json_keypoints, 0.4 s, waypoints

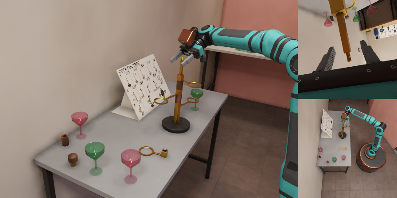R 703 23 359, 3 88 -48, -100 4 0, 62. Camera -118 902 707, 69 -59 -42, -64 -77 4
{"arm": {"points": [699.2, -81.9, 417.1, 744.3, 21.5, 359.3, 662.4, 24.8, 359.3]}}

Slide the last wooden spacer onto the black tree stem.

{"arm": {"points": [683.5, 91.8, 517.3, 765.7, 156.5, 445.7, 693.9, 196.0, 445.8]}}
